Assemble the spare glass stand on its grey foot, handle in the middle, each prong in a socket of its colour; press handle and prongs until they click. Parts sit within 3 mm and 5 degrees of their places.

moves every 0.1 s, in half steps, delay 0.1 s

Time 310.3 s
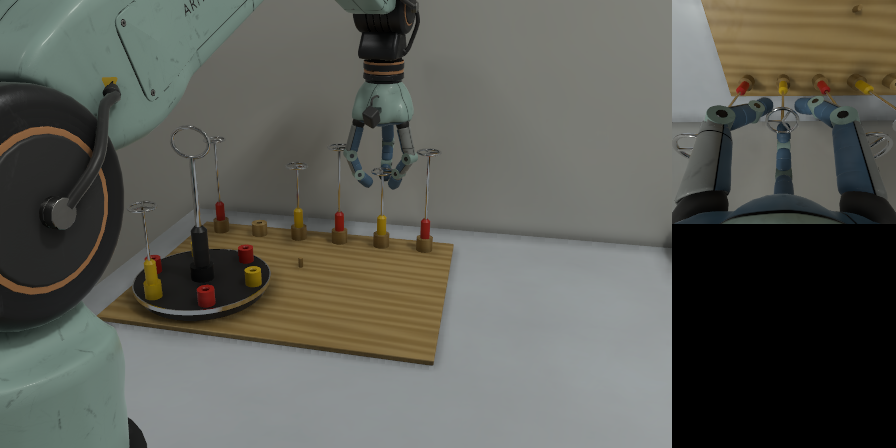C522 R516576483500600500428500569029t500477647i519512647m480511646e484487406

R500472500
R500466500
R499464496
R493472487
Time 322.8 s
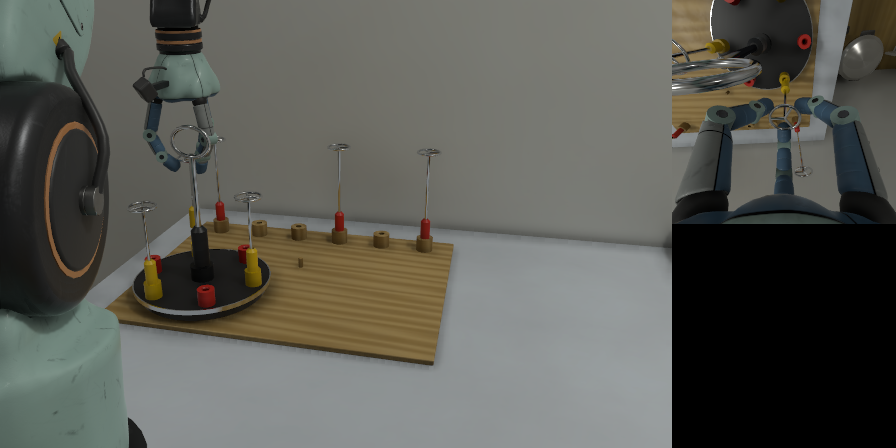C522 R447563463500600500432500573028t500478646i520511646m481511646e453455388

R502510500
R500508500
R500506500
R500504500
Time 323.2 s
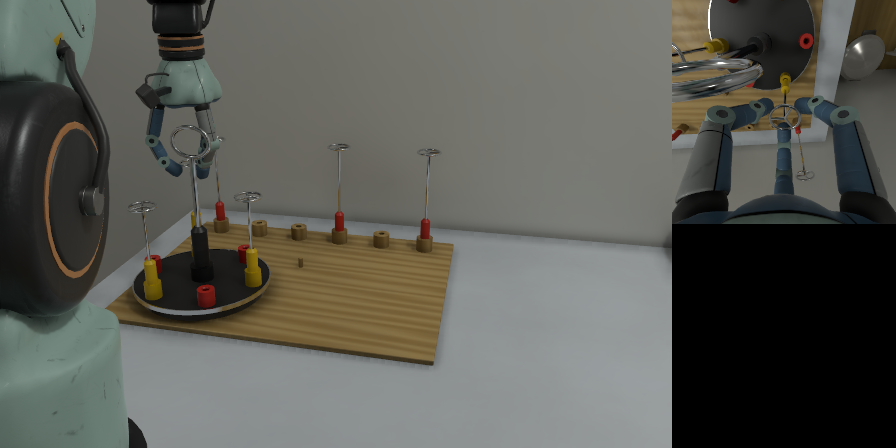C522 R448565463500600500432500573028t500478646i520511646m481511646e453456389

hold
hold
hold
R498508498t500498500i501501500m498501500
R498516498t500494500i505503500m494503500
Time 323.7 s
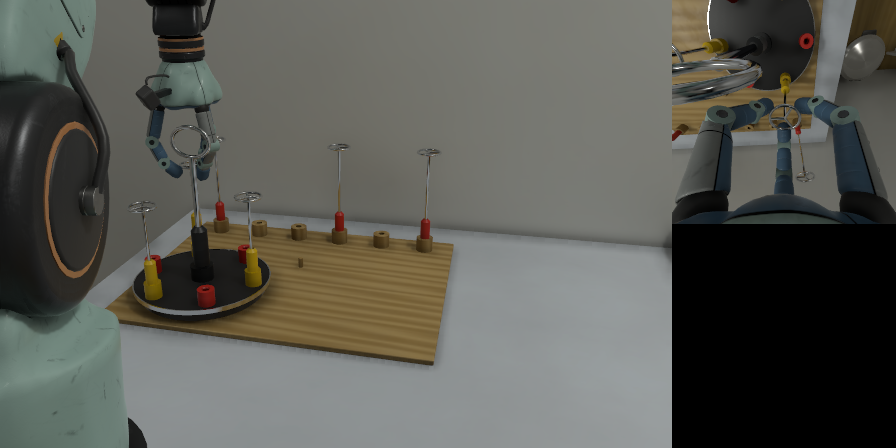C522 R448565463500600500432500573028t500478646i520511646m481511646e453456389

R498516500t500491500i508505500m492504500
R496514501
hold
hold
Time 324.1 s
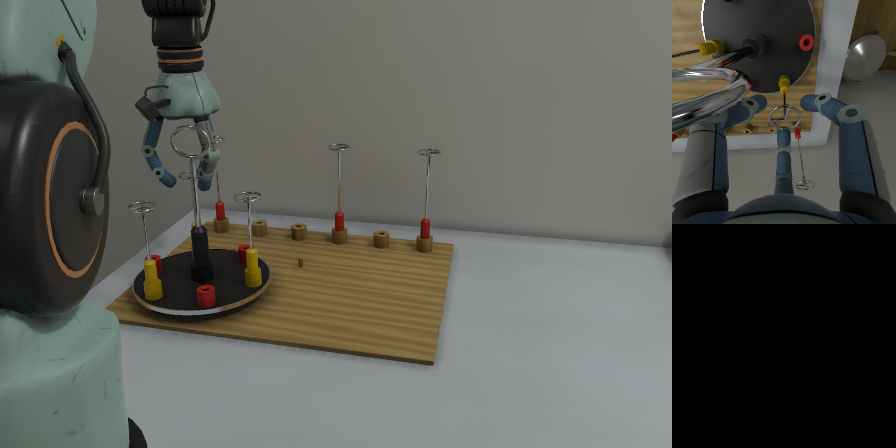C522 R447569463500600500432500573045t500469646i527515646m474515646e452457390

R500490500
R500480500
R500476500
R498478500t500506500i495497500m505497500
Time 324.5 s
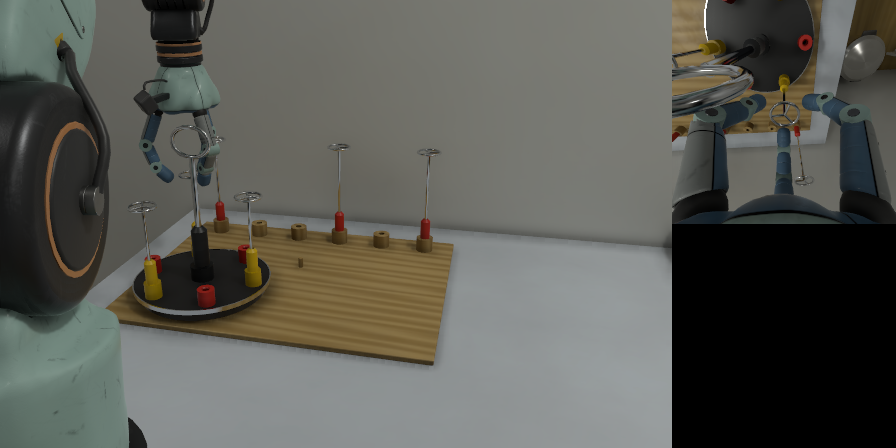C522 R447566463500600500432500573047t500468646i528516646m473515646e452456389

R498486500t500512500i490494500m510494500
R500492500t500512500i490494500m510494500
Rt500512500i490494500m511494500
Rt500504499i494497498m506497498
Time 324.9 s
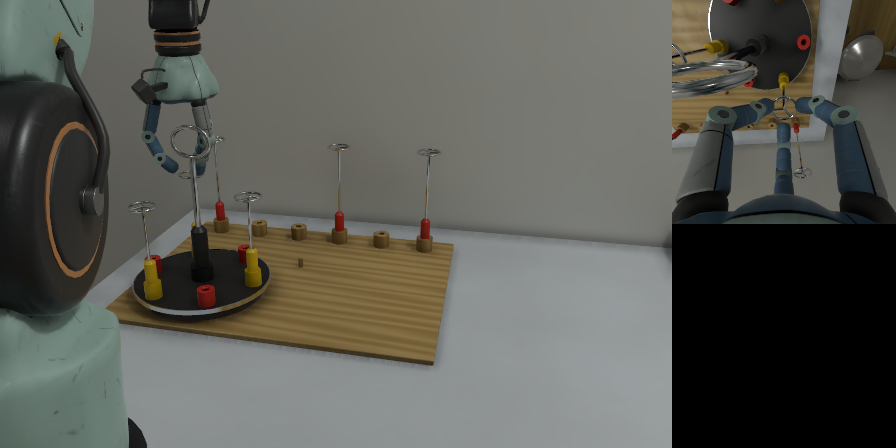C522 R447563463500600500432500573026t500480647i519511647m482510647e452455388

R500502500t500517491i478487487m522488487
R500504500t500504498i494497497m506497497
R500508500t500515492i482490488m518489488
R500514500t500495504i506504505m494504505
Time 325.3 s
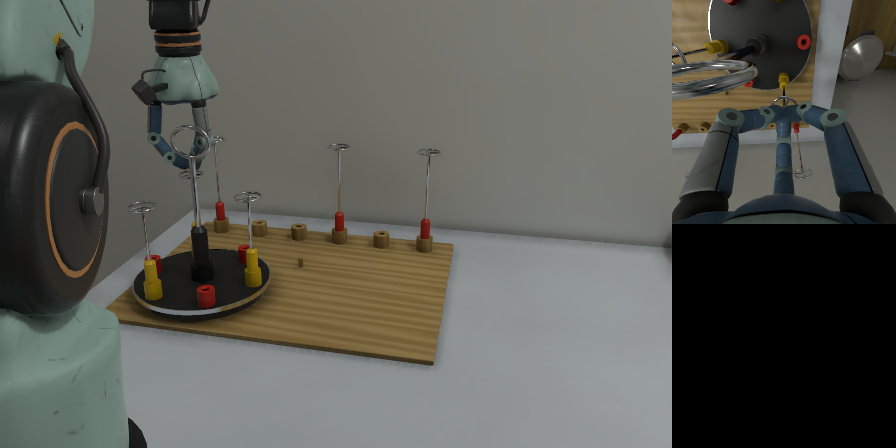C522 R447564463500600500432500573001t500490643i507504642m494504642e452455388

R500518500t500499501i499500501m501500501
R500520500t500494504i506504505m494504505
R500524498t500499501i501502502m499501502
R500528498t500505498i495499498m505498498
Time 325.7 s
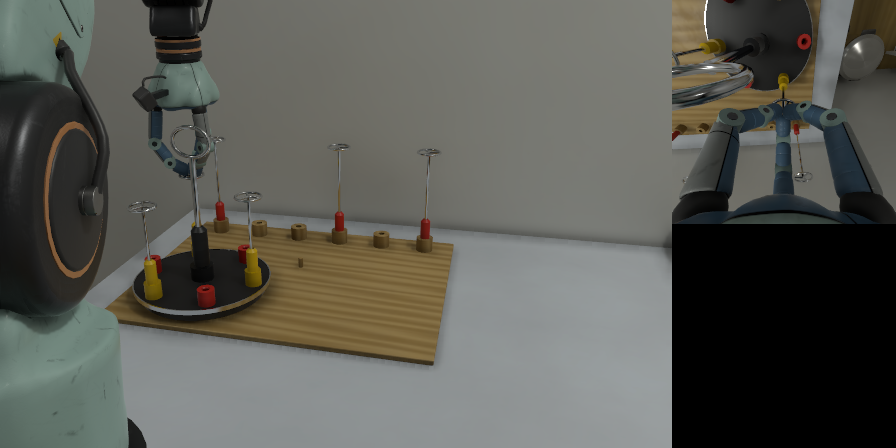C522 R447565463500600500432499573001t500489644i508503642m494503642e452456389

Rt500509495i489495494m511495494
R502526498t500508496i490497496m509496496
Ri492497497
Rt500508496i490496496m510496496
R502522498t500506497i492497497m508497497
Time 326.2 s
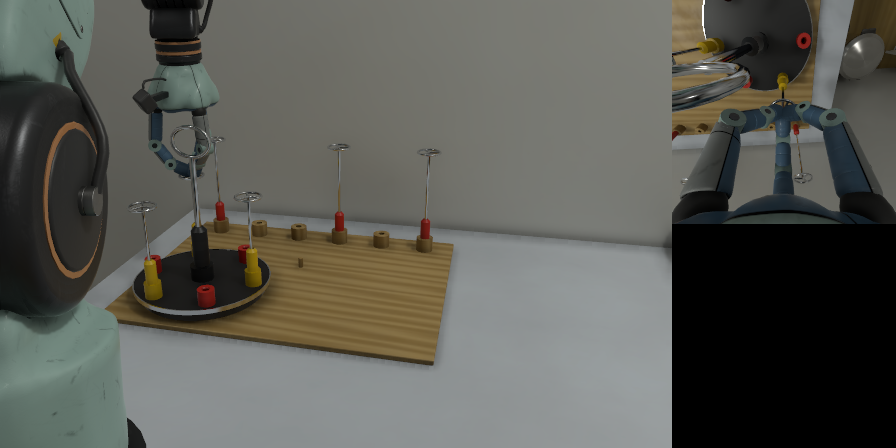C522 R447566463500600501432499573000t500491644i507502641m494502641e452456389

R501514496t500503499i495499500m505499500
R501504496t500501499i498501501m502500501
R502492498t500499500i500501502m501501502
R500478500i500501501m500501501
R500464510500502500500t500495501i504504502m495503502
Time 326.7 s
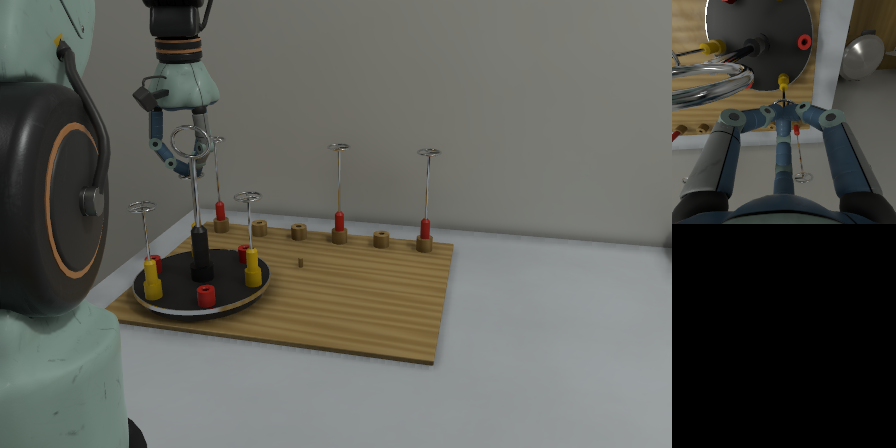C522 R447565463500600500432500573000t500490644i507503643m494503643e452456389

R501458526500506500500t500486502i513509503m486508503
R504462554500508500500t500480502i519511503m480512503
R505468582500510500500t500483502i517509502m483510502
R504478599500510500500
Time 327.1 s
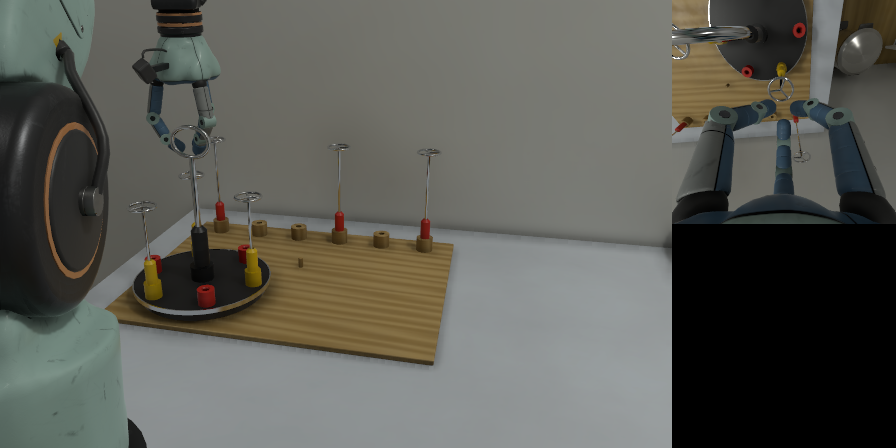C522 R447558467500600500434500575018t500481646i514509645m486508645e452457390

R504490605500512500500t500497500
R504508597500512500500
R503520583502510500500
R502526553502506500500
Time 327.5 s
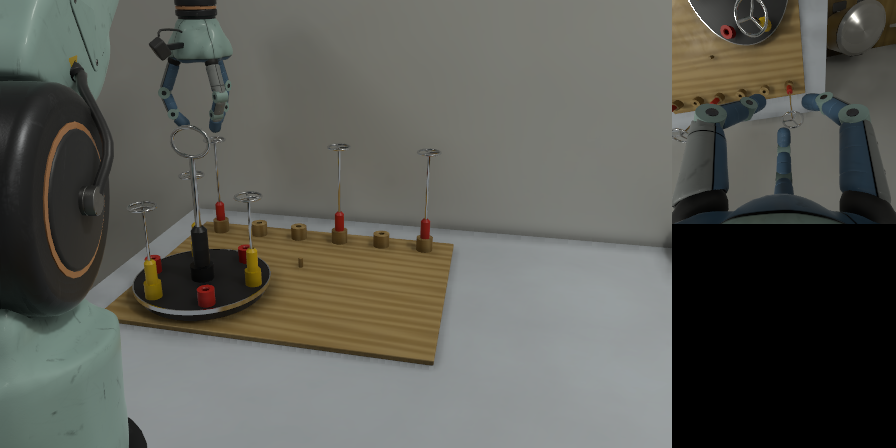C522 R448554488500600499440501580047t500468647i528516647m472516647e452475406

R501526524
R502516510502502500500
hold
R500500500
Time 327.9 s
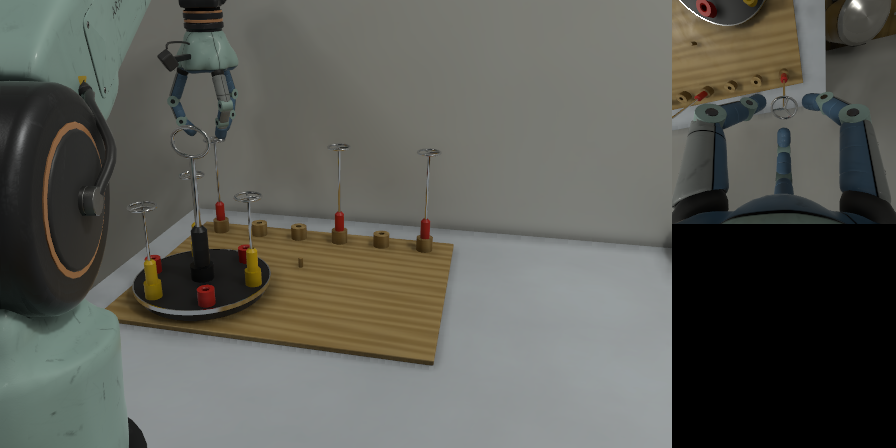C522 R449559498500600500444500583048t500468646i528516647m472516647e451487412

hold
R500502500
R498510502
R499518504
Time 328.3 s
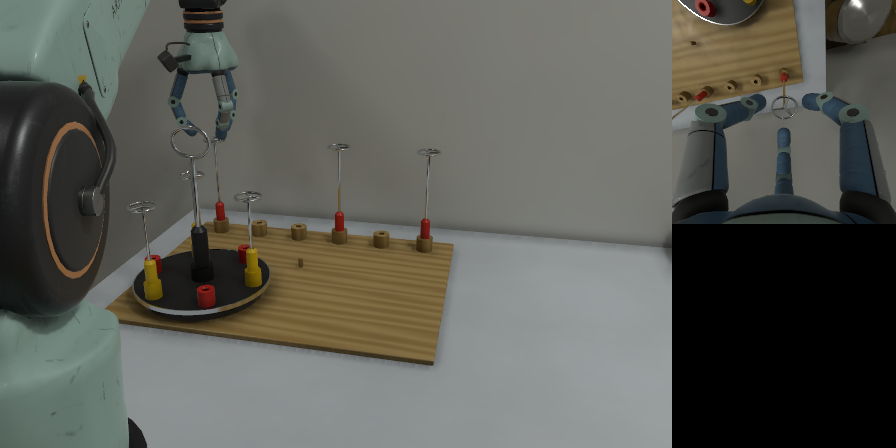C522 R449559498500600500444500583048t500468646i528516647m472516647e451487412

R499528504
R500532502t500505500i495498500m505497500
R500530500
R500522500t500505500i495498500m505497500
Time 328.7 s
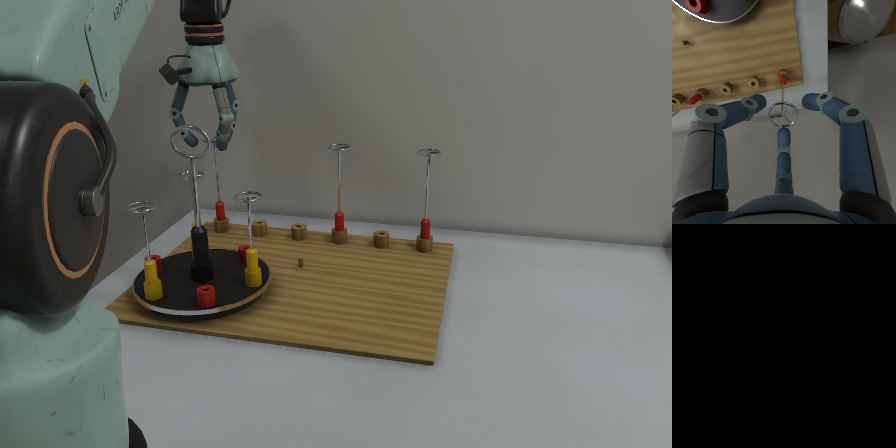C522 R448565499500600500444500583046t500469646i527515647m473515647e451489413

R500512500t500505500i495497500m505497500
Rt500501500i498499499m502499499
Rt500504499i494496498m507496498
Rt500501499i498498499m503499499
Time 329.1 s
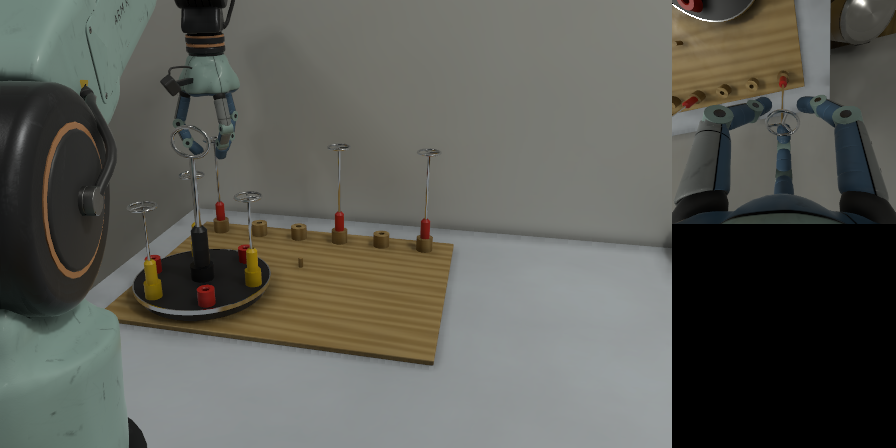C522 R448568499500600500444500583033t500476646i521513647m479512647e451490413

R500498500t500504498i495497498m505497498
R500496500t500498501i502501501m499501501
R500494500t500501500i498499499m502499499
R500490500t500502500i497499499m503498499
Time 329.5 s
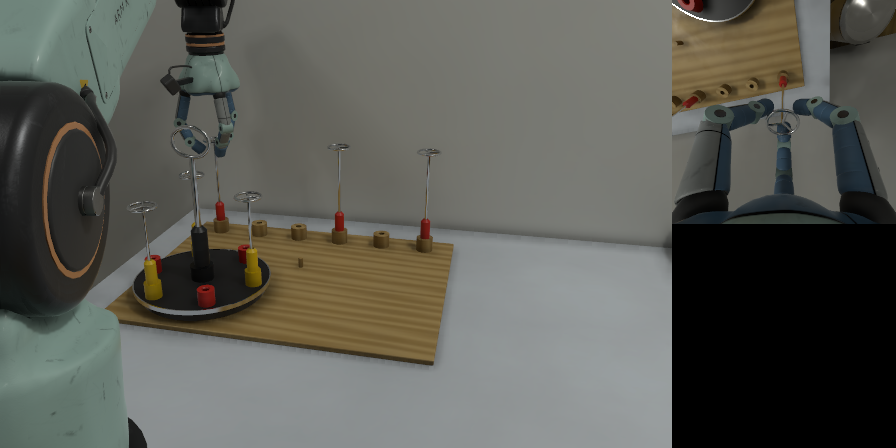C522 R448568499500600500444500583025t500478645i518510645m483510645e451490413

R500480500i496498499
R500472500
R500466500t500502500
R500464498
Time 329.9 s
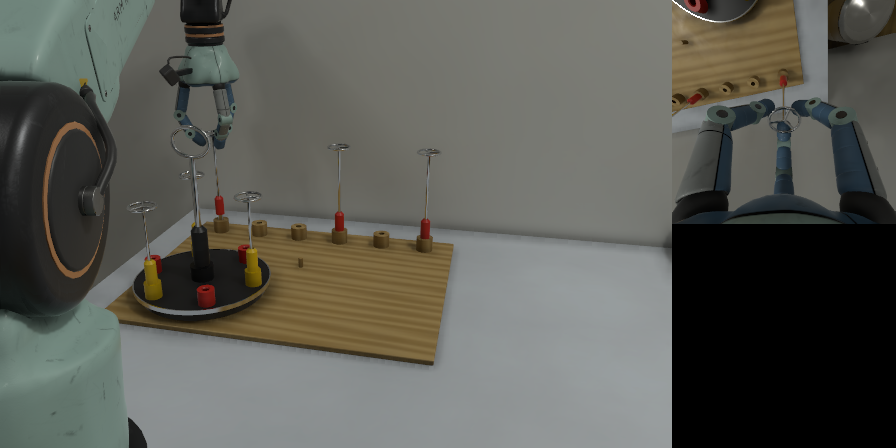C522 R448564499500600500444500583021t500479645i516509645m485509645e451489413

R495470487m500500501
R489476474i501500501m499501501
R479480453t500499500m498501501
R474482436i502501501
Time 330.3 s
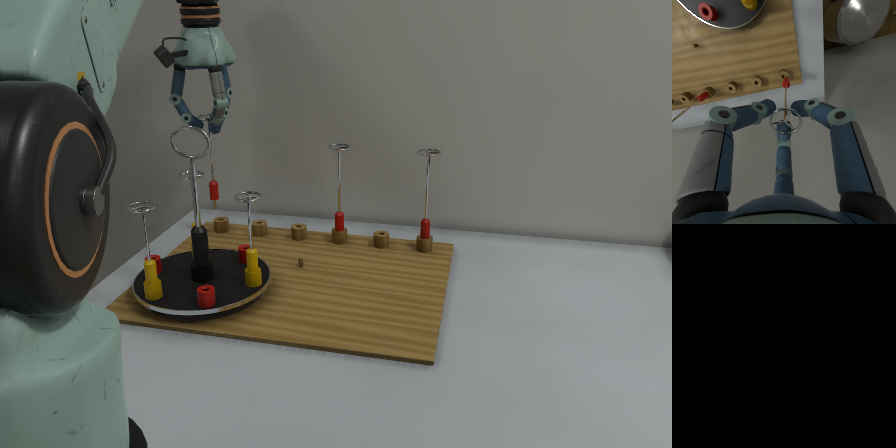C522 R447557496500600500444500583020t500481646i515509645m485509645e451482410

R469484420m498501501
R467488411
R468492408
R470496408i501501500m499501500
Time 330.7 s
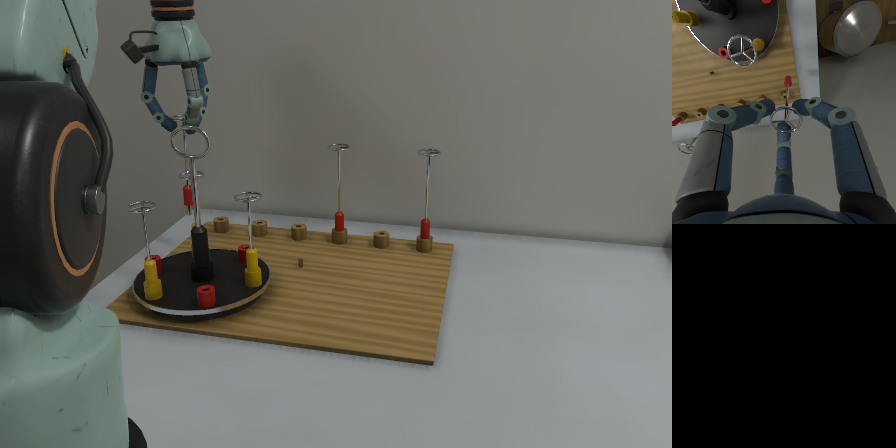C522 R442554482500600501444500583023t500480646i517510646m483509646e449463396

R474498407t500499501
R479500410
R486504423
R493506440t500499501i502501501m498501501
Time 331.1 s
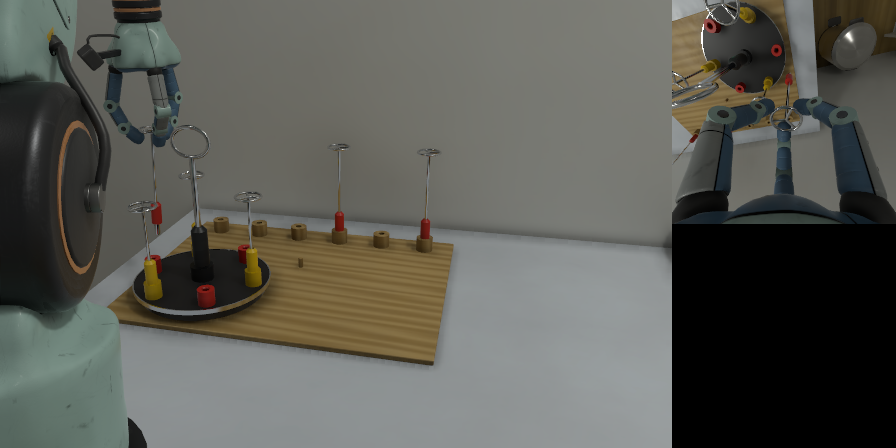C522 R435553460500600501444500583025t500479646i518510646m482510646e448450382

R497504460t500499500
R499502482
hold
hold
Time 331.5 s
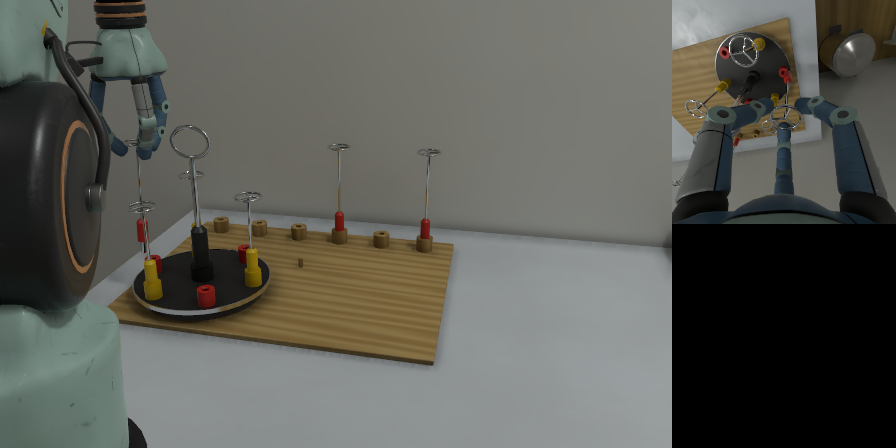C522 R434554450500600500444500583028t500478647i519511647m481511647e449446376

R500500500
hold
hold
hold
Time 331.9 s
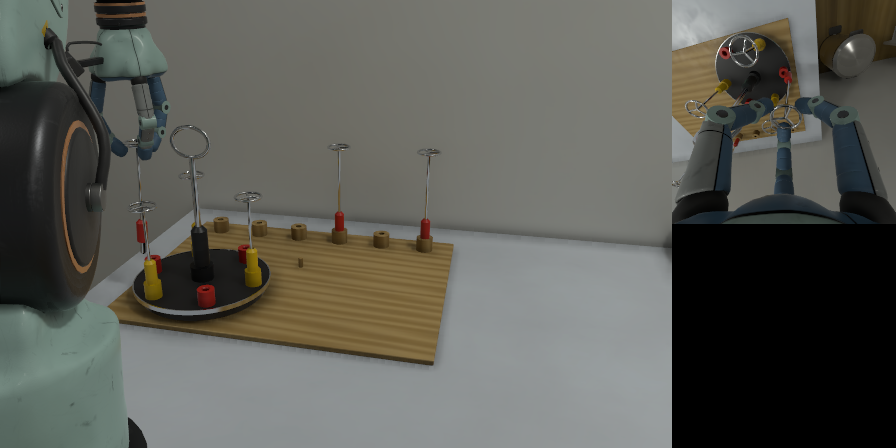C522 R434554450500600500444500583029t500478647i520511647m481511647e449446376

R504500499
R508502500
R510502500
R508500500
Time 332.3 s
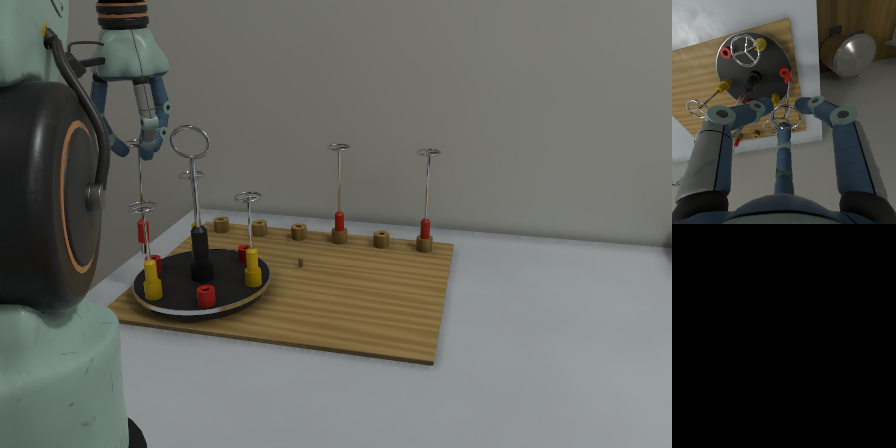C522 R434554450500600500444500583029t500478647i520511647m481511647e449446376

R508500499
R508500499
R506500501
hold
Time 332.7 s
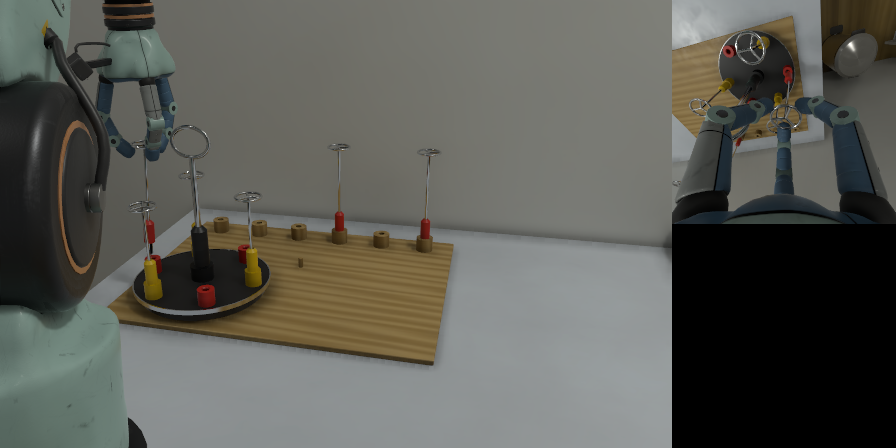C522 R437554450500600500444500583029t500478647i520511647m481511647e450446376

hold
hold
R499504496
R499506496
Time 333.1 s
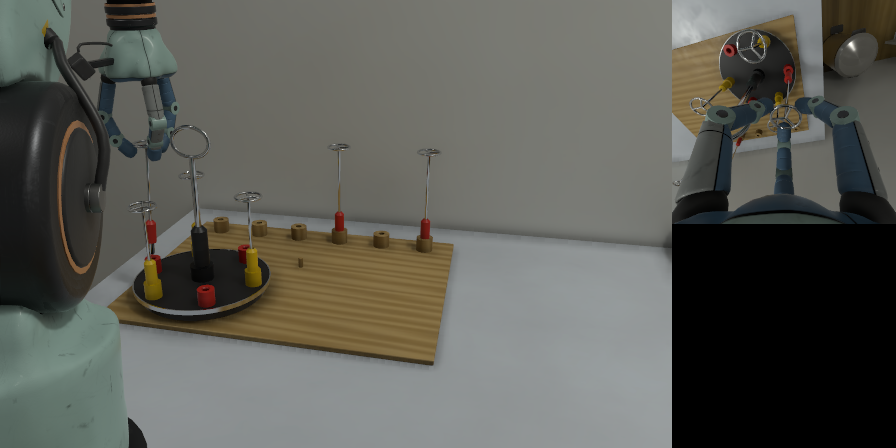C522 R437554450500600500444500583029t500478647i520511647m481511647e450446376

R500506498
R500508498
R500508498
R500508500
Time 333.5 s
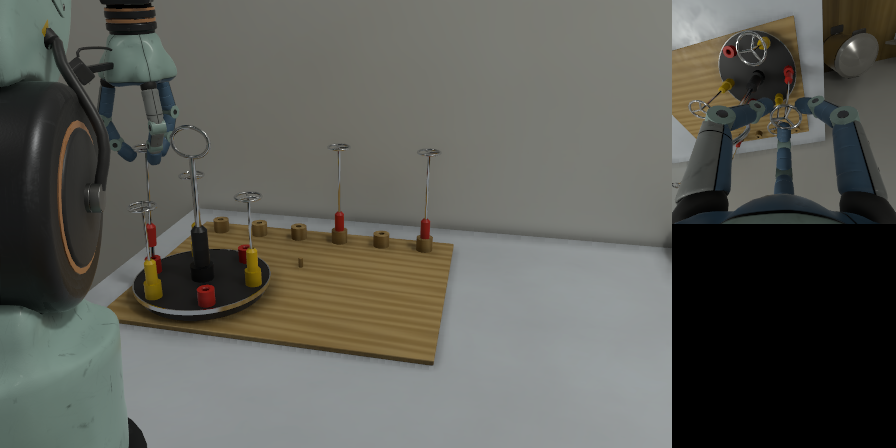C522 R437555450500600500444500583029t500478647i520511647m481511647e450446376

hold
hold
hold
R496508499t500498500i501501500m498501500
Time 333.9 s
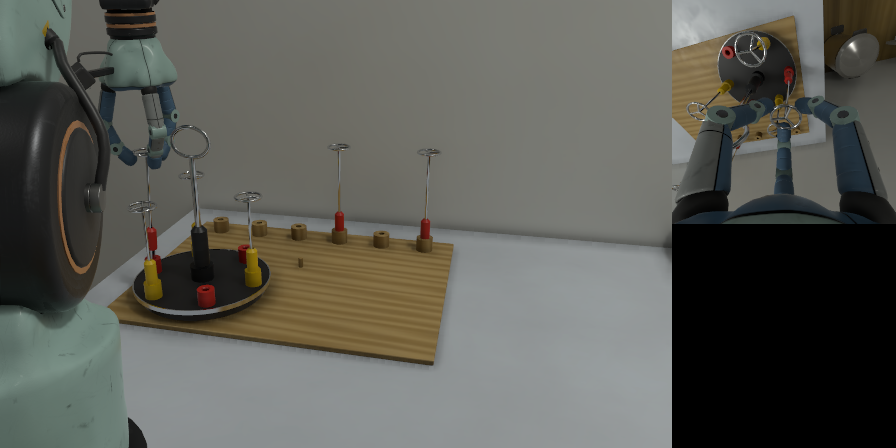C522 R437557449500600500444500583029t500478647i520511647m481511647e449447377

R489514498t500494500i505503500m495503500
R487514498t500491500i507504500m492504500
R488512500
R494508499i504502500
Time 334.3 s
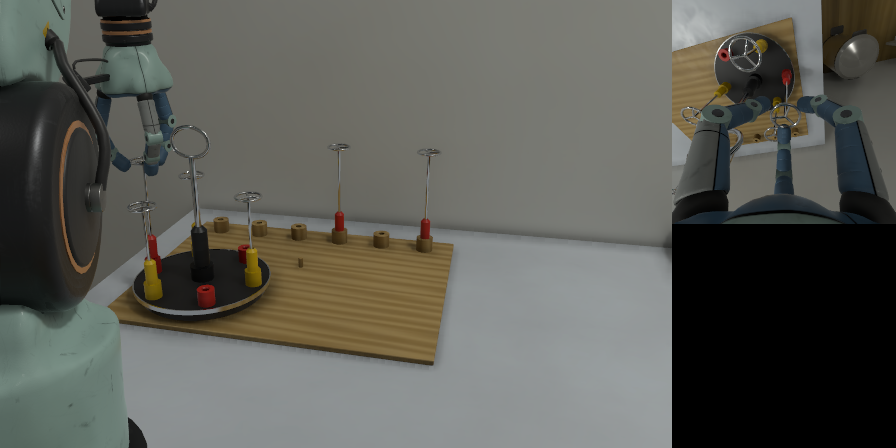C522 R435559449500600500444500583039t500472647i523514647m477514647e449447377

R498500500t500499500
R500490500
R498482500
R498478500
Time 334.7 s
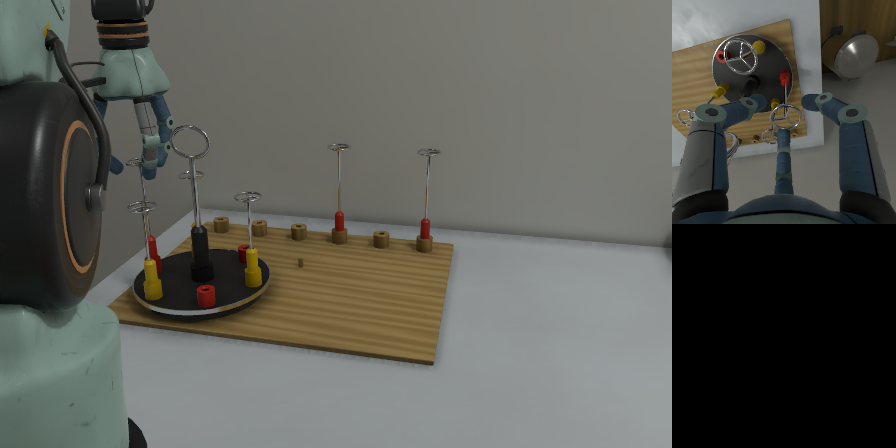C522 R434559449500600500444500583047t500468647i527516647m473516647e448447378

R498480500t500506500i494497500m506497500
R500486500t500512500i489494500m512494500
R500492500t500512500i489494500m512494500
Rt500512500i490494500m511494499
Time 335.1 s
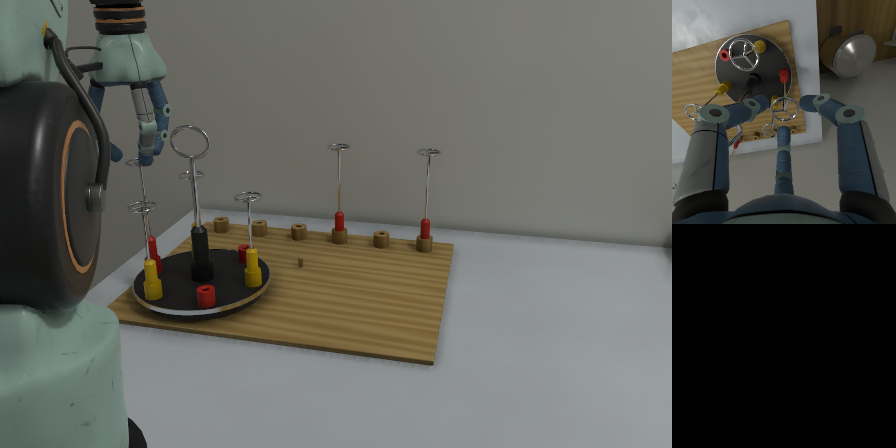C522 R434555449500600500444500583037t500474647i523513647m477513647e449446376

Rt500511495i486492493m514491492
Rt500504500i496497500m503498500
R500502500t500510495i486492492m514492492
R500510500t500520489i476486482m524486482
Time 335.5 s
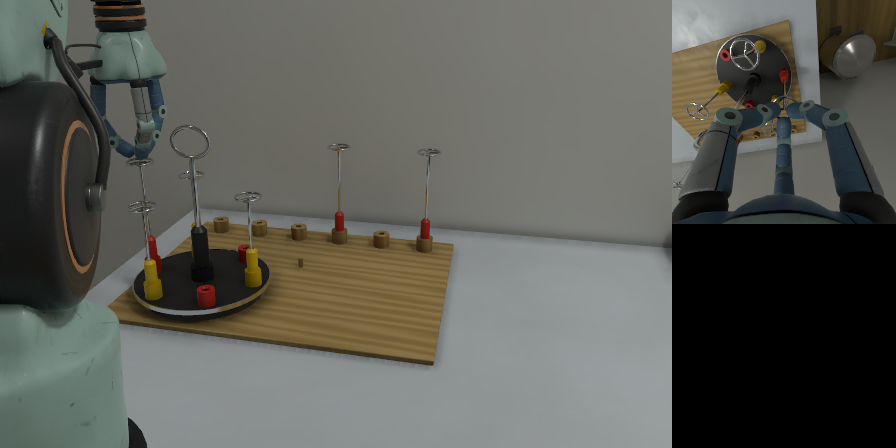C522 R434554449500600500444500583008t500487644i510506644m490505644e449446376

R500516500t500502499i496498498m503498498
R500518500t500494504i507505505m493505505
R500518500i507505504m492505504
R500524500t500495503i508506505m492505505
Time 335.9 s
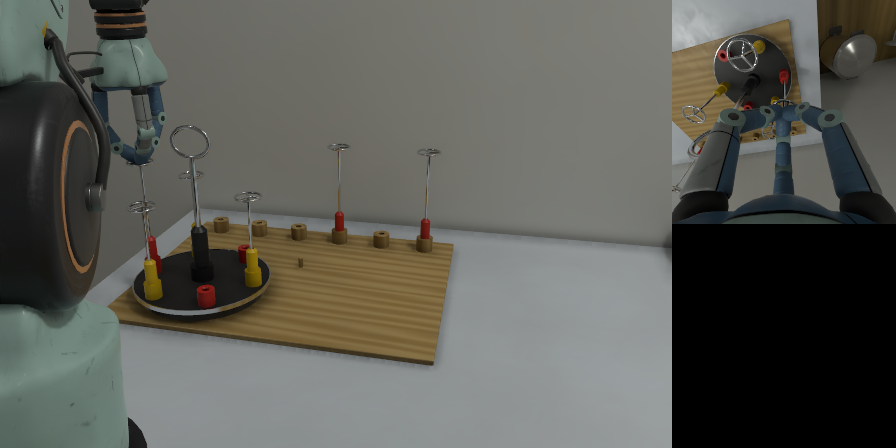C522 R434556449500600500444500583000t500491644i506502642m494502642e448447377

R500528500500500500500t500495503i509507506
Rt500493503i511508507
Rt500492504i512509508m495504504
Rt500491504i513510508m494504504
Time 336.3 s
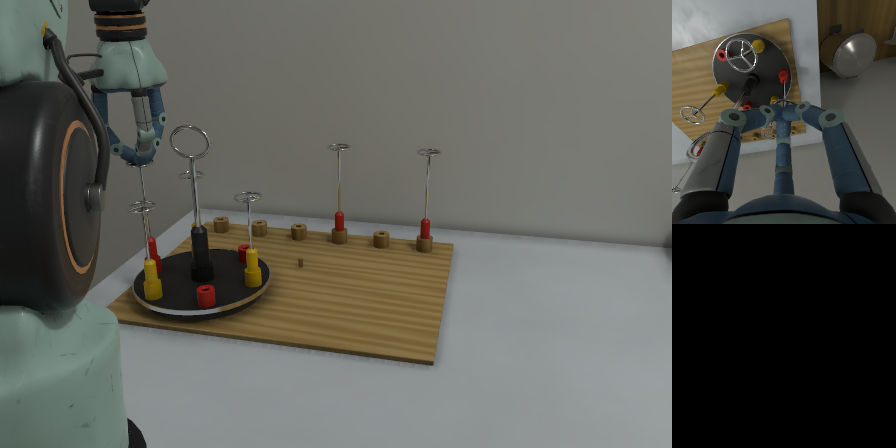C522 R434557449500600501444499583002t500490644i506502642m491505645e448447377

Rt500490505i514511509m493505504
Rt500489505i516512510
R500516500t500488505i517513510m492506504
R500506500t500487505i519514510
R502494498t500487505i520516510m491507504
R500482500t500481504i524519508m487509503
R500468508t500469502i530520502m476514501
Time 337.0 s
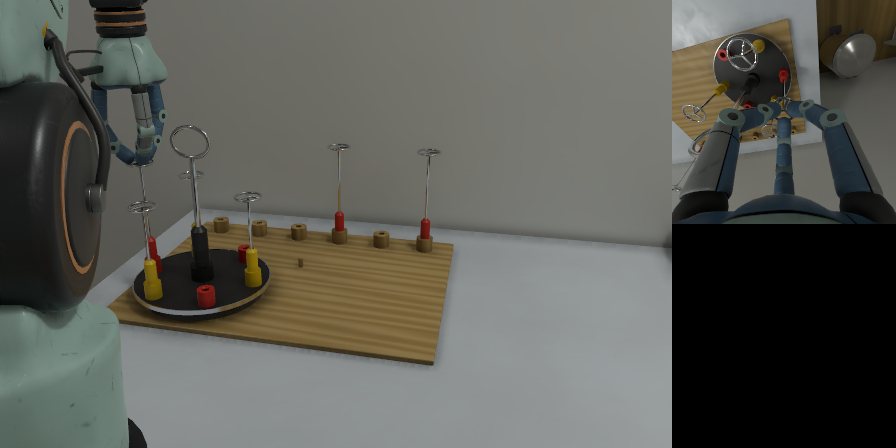C522 R434556449500600501444500583013t500487646i513508648m487508647e449446376

R498454521t500485498i522513498m486507499
R507456535t500497498i502499496m494502498
R521466547t500506498i492493496m502498498
R548482552i490492498
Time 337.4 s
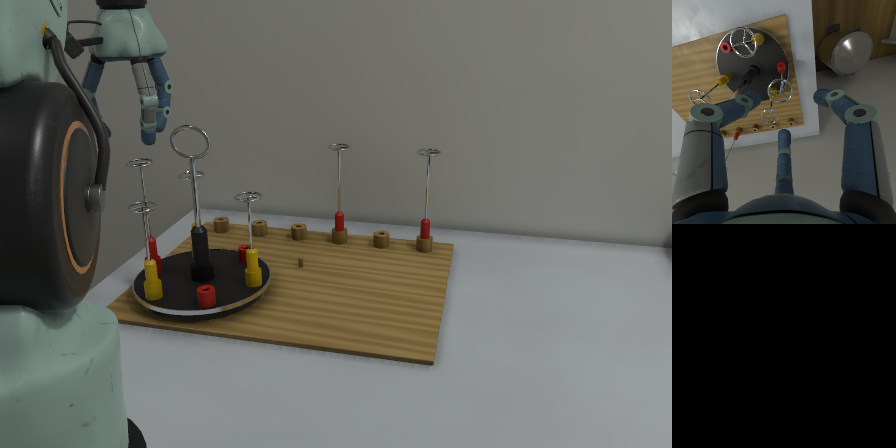C522 R434547454500600501444500583062t500463647i538524649m470518647e449446376

R574494555
R589504550
R597510549
R598514545
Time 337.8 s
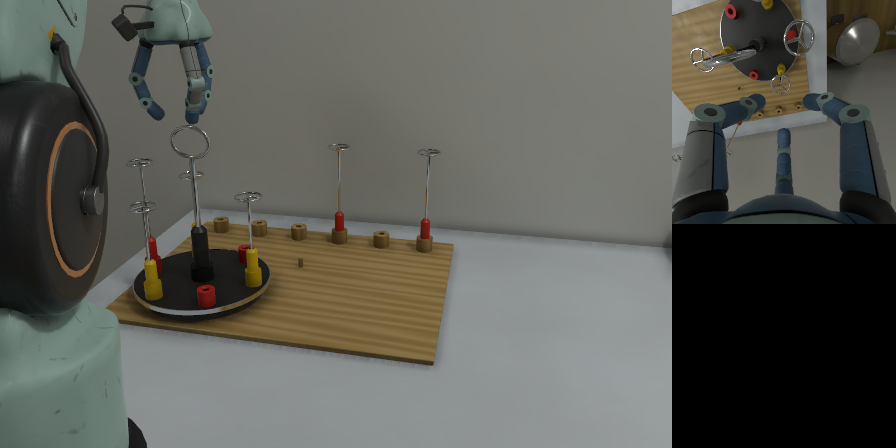C522 R449545465500600500444500583049t500468646i528516647m472516646e453451383

R598518543
R600520542
R599520540
R599522538
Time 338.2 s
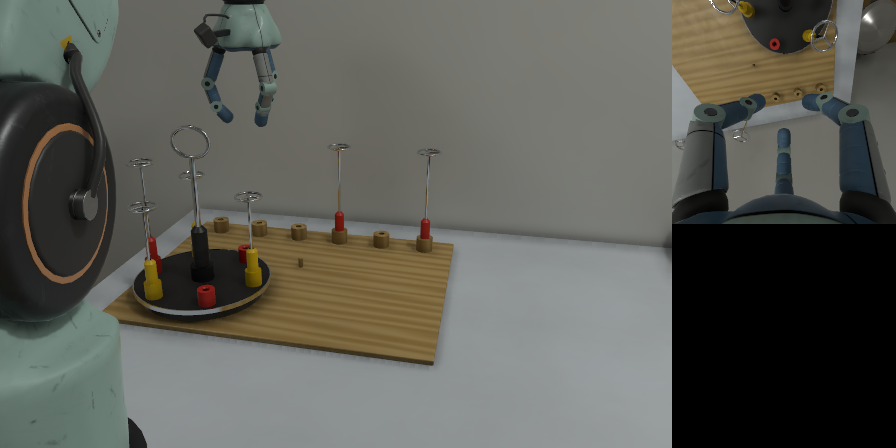C522 R471549475499600500444500583048t500468646i528516647m472516646e461460392

R596526537
R592530536
R579530532
R553528521
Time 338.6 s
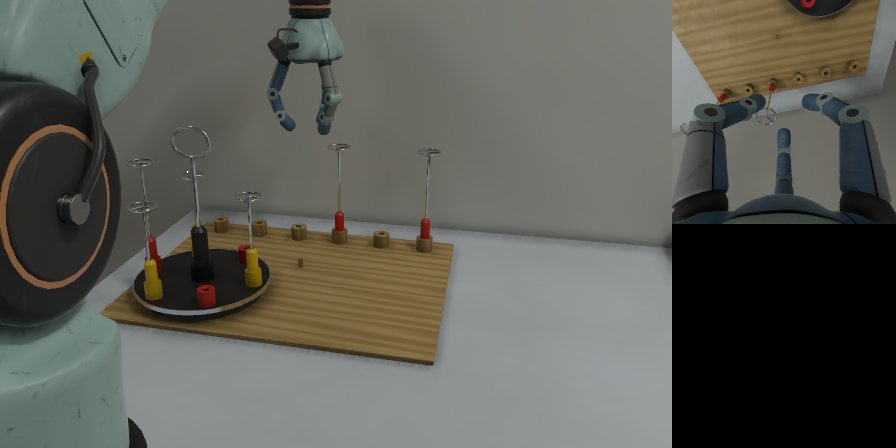C522 R489554482499600500444500583048t500468646i528516647m472516646e471472401

R529524511
R511514504502500498500
hold
hold
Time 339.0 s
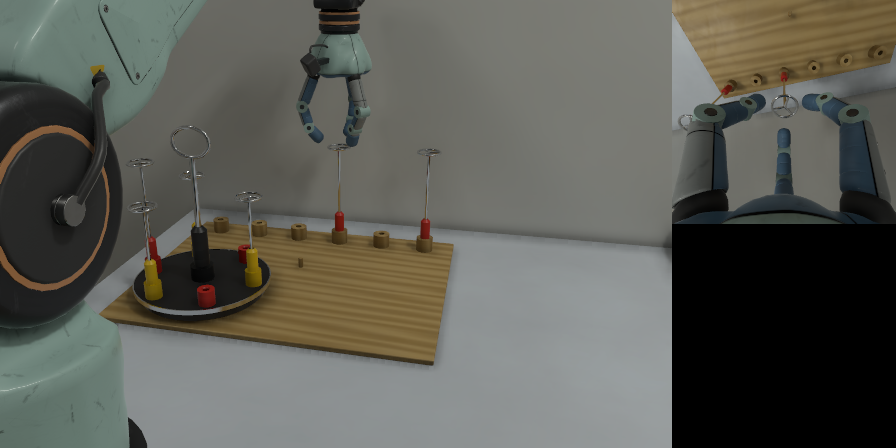C522 R500559486500600500444500583048t500468646i528516647m472516646e475479404

hold
R498508502
R498518502
R498528502
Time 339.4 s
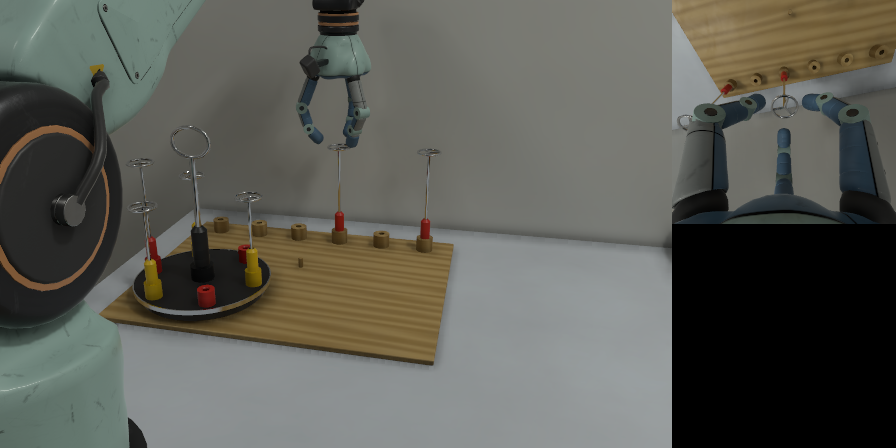C522 R500560487500600501444500583048t500468646i528516647m472516646e475479404

R498534502t500506500i495497499m505497500
R500530502t500510500m509495500
R500522500t500505500i495497500m504498500
Rt500505500i496498500m504498500
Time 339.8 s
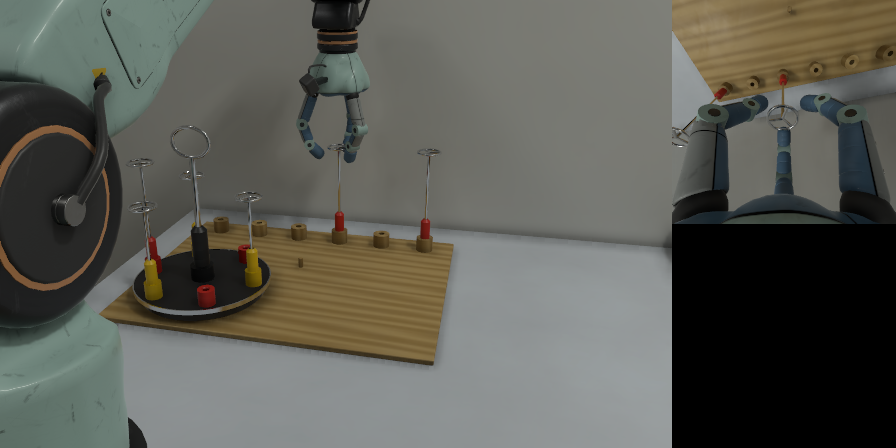C522 R499566487500600500444500583040t500473646i524514646m476514646e475481406

Ri496498500m503498500
R500500500t500503499i497498499m504498499
Rt500501500i498499500m502499500
R500500500t500503499i497498499m503498499
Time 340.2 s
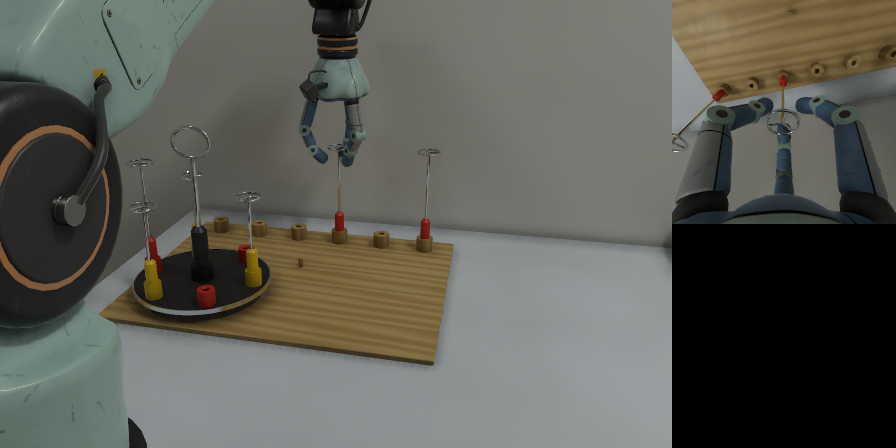C522 R499568487500600501444500583030t500478646i520512646m480512646e476481406

R500496500t500499500i501500500m499500500
R500492500t500499501i500500501m499500501
R500490500
R500480500
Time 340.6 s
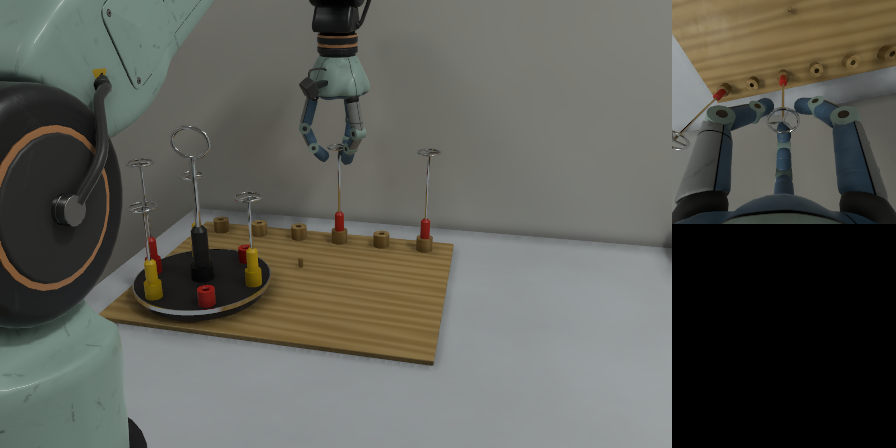C522 R499567487500600501444500583029t500478646i519511647m481511646e475481406

R500470500
R500464498
R497464496
R488468490
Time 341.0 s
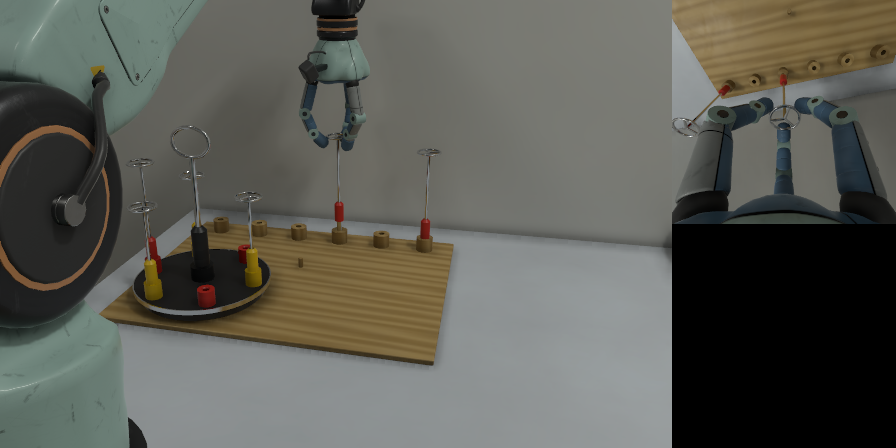C522 R499561487500600501444500583029t500477647i519511647m480511647e475479405

R476476478
R456480463
R442484452
R430488442
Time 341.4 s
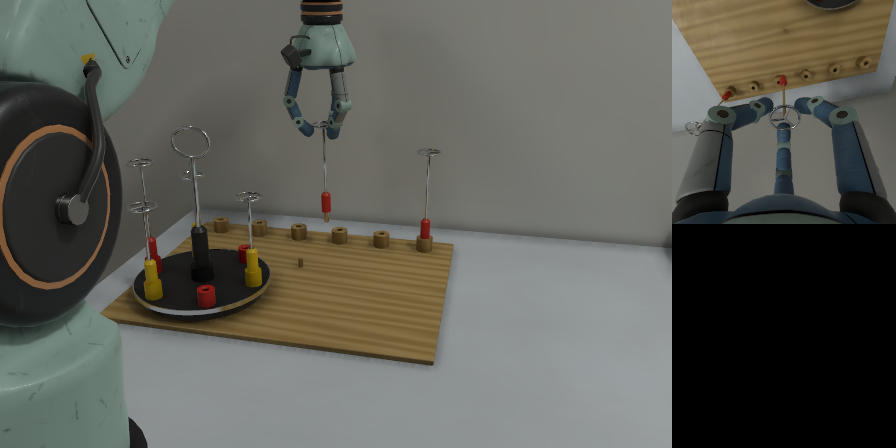C522 R492555481500600501444500583029t500477647i519511647m480511647e472471400

R427492436
R425496435
R427498438
R439500446
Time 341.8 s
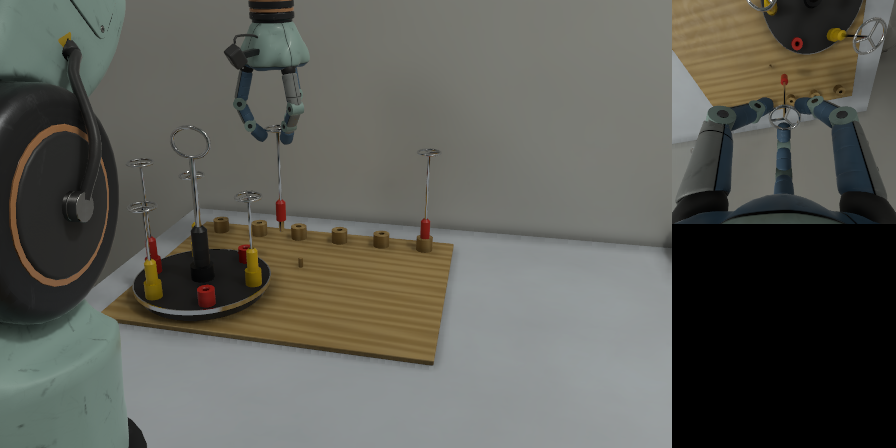C522 R476554467501600501444499583029t500477647i519511647m480511647e464456388

R451502458
R468502471
R481500483
R491500494
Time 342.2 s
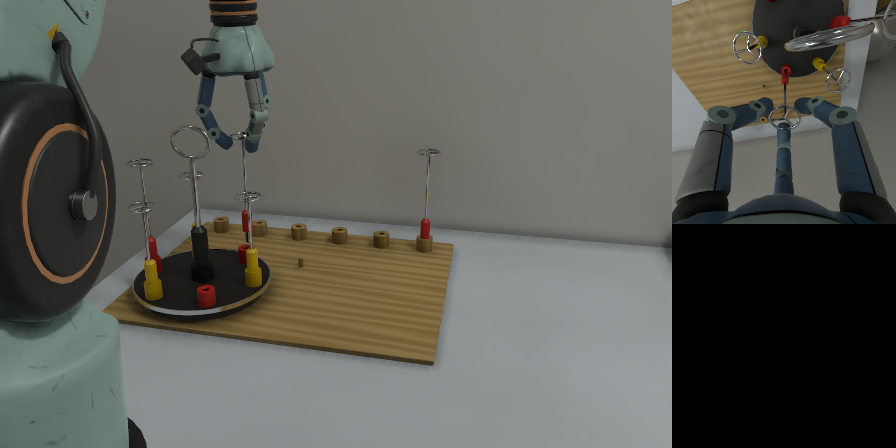C522 R467554459501600501444500583029t500477647i519511647m480511647e460450381

hold
hold
hold
hold
